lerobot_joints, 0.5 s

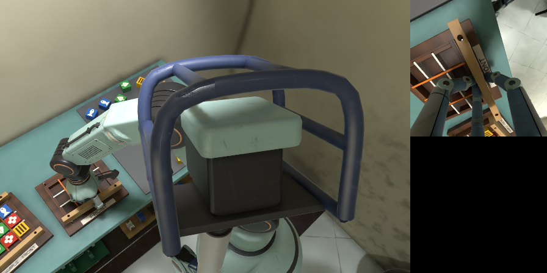R joints -40 30 107 -1 43 -87, 327 306 66, -12 -1 -99, -61 79 6, 11, tips 0 -11 144, 16 9 147, -10 2 143. Torso joints 285. Base. Camera -106 386 1132, 32 -41 -85, -64 -76 12
{"j1.pos": -39.8, "j2.pos": 29.7, "j3.pos": 106.9, "j4.pos": -1.5, "j5.pos": 43.4, "j6.pos": -86.9, "grip.pos": 7, "thumb_x.pos": 0.0, "thumb_y.pos": -11.1, "thumb_z.pos": 144.2, "index_x.pos": 16.2, "index_y.pos": 9.4, "index_z.pos": 147.2, "middle_x.pos": -9.9, "middle_y.pos": 1.8, "middle_z.pos": 143.1, "t1.pos": 285.4, "forward.pos": 0.0, "left.pos": 0.0, "turn_left.pos": 0.0}

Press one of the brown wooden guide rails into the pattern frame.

{"j1.pos": -40.3, "j2.pos": 31.0, "j3.pos": 106.3, "j4.pos": -2.9, "j5.pos": 43.8, "j6.pos": -85.6, "grip.pos": 0, "thumb_x.pos": 0.0, "thumb_y.pos": -8.3, "thumb_z.pos": 142.5, "index_x.pos": 5.2, "index_y.pos": 1.4, "index_z.pos": 141.2, "middle_x.pos": -3.9, "middle_y.pos": 3.8, "middle_z.pos": 141.1, "t1.pos": 285.4, "forward.pos": -0.1, "left.pos": 0.2, "turn_left.pos": 0.0}
